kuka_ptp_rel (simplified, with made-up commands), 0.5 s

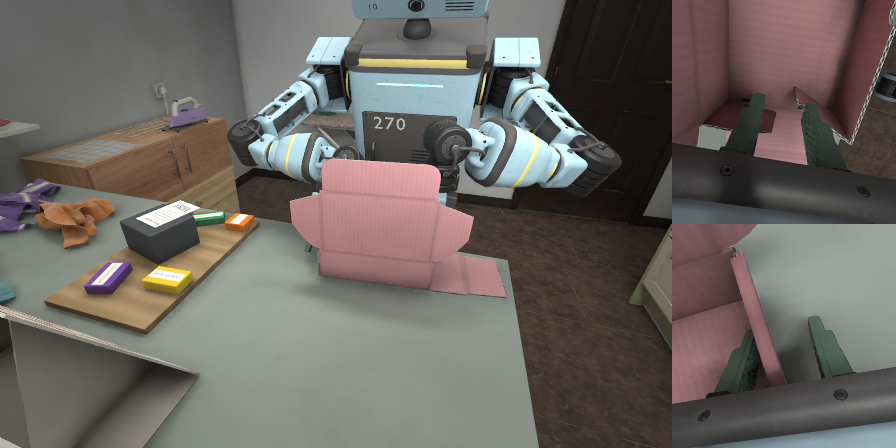R joints 85 29 -85 112 27 -95 79, 521 -119 877, 60 -15 -78, -4 -99 16, 45. L joints 89 27 -68 101 71 -98 -22, 485 94 925, 3 -10 -99, -100 -1 -3, 36. Torso joints 443. Base. Camera 1114 113 1305, -83 -27 -49, -31 95 -1

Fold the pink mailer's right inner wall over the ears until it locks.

R: PTP_REL {A1 0.47, A2 4.22, A3 3.58, A4 2.53, A5 8.14, A6 10.49, A7 -4.09}
L: PTP_REL {A1 -0.21, A2 0.18, A3 -0.03, A4 0.25, A5 -0.05, A6 0.11, A7 0.06}
L: GRIP(35.7)
SET_torso({t1 0.9})
